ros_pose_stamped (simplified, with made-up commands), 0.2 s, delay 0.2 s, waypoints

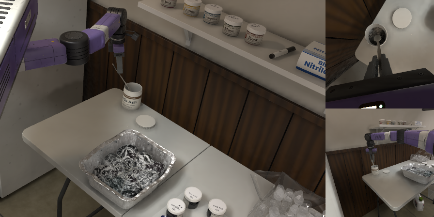R 747 -549 201, 0 -15 -99, -100 -3 0, 11. Camera -867 -440 1148, 80 -17 -57, -10 -98 15
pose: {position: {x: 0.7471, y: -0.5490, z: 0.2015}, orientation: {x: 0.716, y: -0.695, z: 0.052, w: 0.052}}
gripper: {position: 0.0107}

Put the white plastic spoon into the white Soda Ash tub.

pose: {position: {x: 0.7483, y: -0.5654, z: 0.1652}, orientation: {x: 0.717, y: -0.695, z: 0.043, w: 0.042}}
gripper: {position: 0.0000}
